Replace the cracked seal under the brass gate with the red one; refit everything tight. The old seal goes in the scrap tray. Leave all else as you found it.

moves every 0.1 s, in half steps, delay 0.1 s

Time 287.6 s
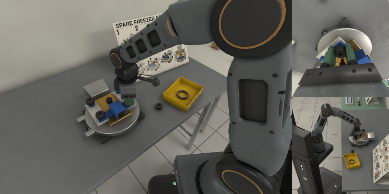C546 R486613354501600500500500400030e538516306

R500500500501620502500
R500500500501620502500
R500500500501620502500
R500500500501620502500
R500500500501622502500
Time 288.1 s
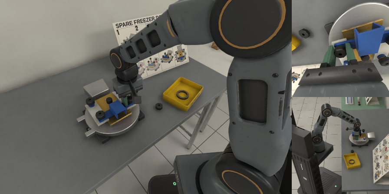C546 R486613354501600500410500456030e538516306

R500500500501620502500
R501500502501620502500
R501500502501620502500
R501500502501620502500
R500500500501620502500
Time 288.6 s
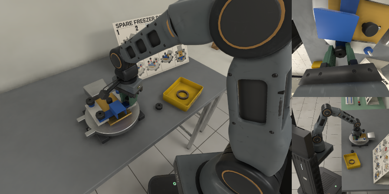C546 R486613354501600499415501553030e538517306

R500500500501612502500
R500500500501570502500
R500498500501526502500
hold
hold
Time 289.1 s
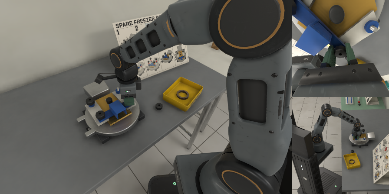C546 R486613354501600499487501599030e538517306

R500498500501500502515
R500498500501500502509
hold
hold
R500502500500492500500
R500502500502450499500
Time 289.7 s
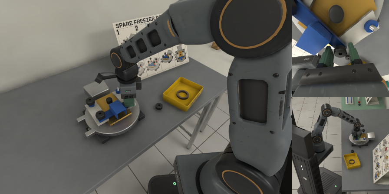C546 R486613354500600499487501599040e538516306

R500500500502404499500
R500498500500386500500
R500500500500382500500
R500500500500380500500
R500500500500380500500
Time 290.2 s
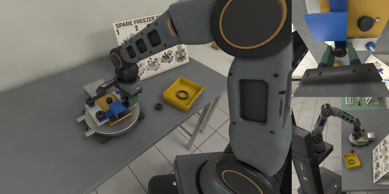C546 R486613354500600500420500560039e538516306

R500500500500382500500
R500500500502380499500
R500500500502380499500
R500500500502380499500
R500500500500380500500
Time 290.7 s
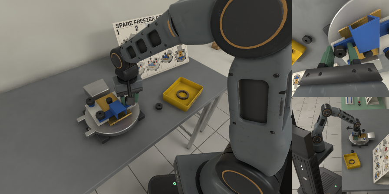C546 R486613354500600500411500454039e538516306

R500500500499382498500
R500500500501380497500
R500500500502382499500
R500500500500382500500
R500500500500380500500
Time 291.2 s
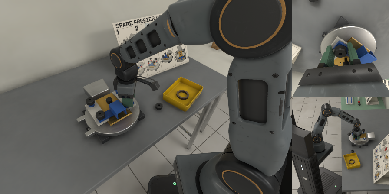C546 R486613354500600500503500400039e538516306

R500500500500380500500
R502500499502380499500
R500500500502380499500
R500500500500384500500
R500500500500404500500
